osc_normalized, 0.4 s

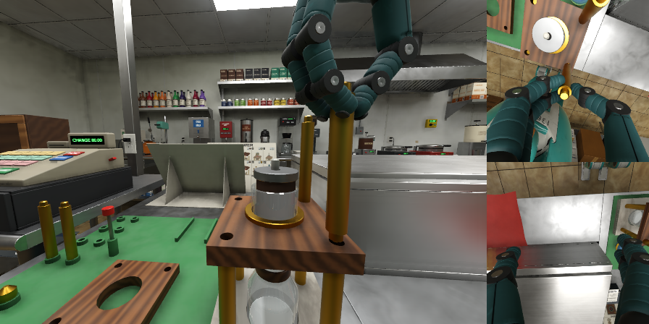R 377 -321 360, 0 0 -100, 0 100 0, 126, tips 0 -75 146, 12 74 147, -12 74 147. L 349 -67 311, -1 0 -100, 25 -97 0, 5, tips 0 11 144, 12 -12 145, -12 -11 146. Base. Head 5 7. Camera 200 8 277, 99 8 -13, 8 -100 0

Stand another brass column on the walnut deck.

[0.000, 0.000, 0.000, 0.000, 0.000, 0.000, -1.00, 0.000, 0.000, 0.000, 0.000, 0.000, 0.000, 0.000, 0.000, 0.000, 0.004, 0.001, -0.064, 0.000, 0.000, 0.000, 1.00, 0.000, 0.000, 0.000, 0.000, 0.000, 0.000, 0.000, 0.000, 0.000, 0.000, 0.000, 0.000, 0.000, 0.000]
